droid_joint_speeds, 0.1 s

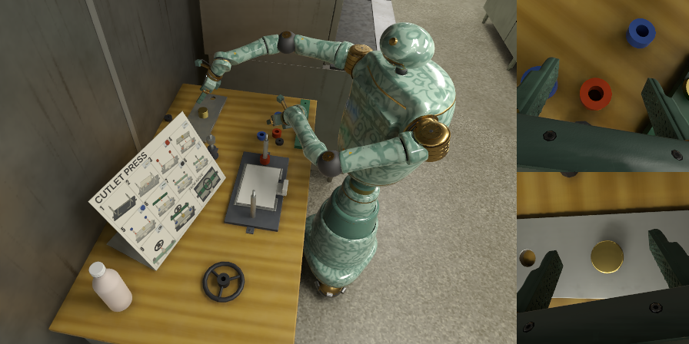R joints 93 49 -108 52 -108 55 14, 653 -511 1075, 50 -17 -85, -33 -94 -1, 86. L joints 70 -11 -92 80 -132 50 -6, 345 -284 1042, 5 -71 -70, -100 -6 -1, 83. Torso joints 444. Base. Camera 794 820 2051, -21 -62 -76, -96 28 3

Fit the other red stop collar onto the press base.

[0.00, 0.00, 0.00, 0.00, 0.00, 0.00, 0.00, 0.22, -0.10, -0.01, -0.05, -0.08, -0.02, -0.09, -0.03, 0.31, 0.000, 0.000, 0.000, 0.00]
